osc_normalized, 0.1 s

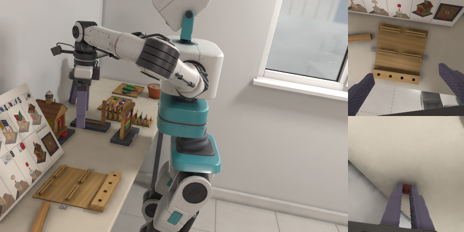R 592 -422 16, 17 11 -98, -55 83 0, 15. L 380 290 254, 0 0 -100, 14 -99 -1, 128. Base. Camera 174 1256 675, -8 -93 -37, -99 2 15

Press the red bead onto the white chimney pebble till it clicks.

[0.000, 0.000, 0.000, 0.000, 0.000, 0.000, 0.99, 0.000, 0.000, 0.000, 0.000, 0.000, 0.000, -1.00, 0.000, 0.000, 0.000]
